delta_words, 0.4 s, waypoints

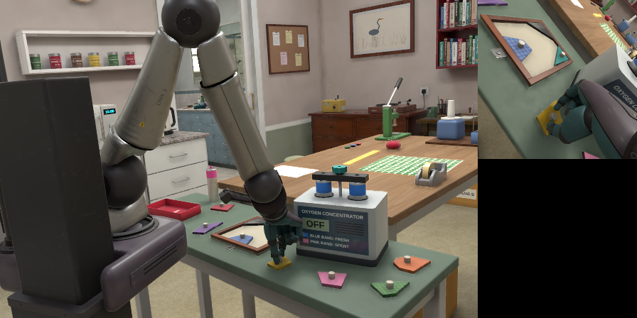R 63 425 933, -1 100 0, 40 1 91, 12, tips 15 28 124, 15 67 125, 6 43 74, -10 40 66, -21 40 59. Camera 451, -2 19 98, 100 8 0

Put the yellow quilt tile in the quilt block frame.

R left 1 down 1 close 6t500504500i500497500m500500500l499500499
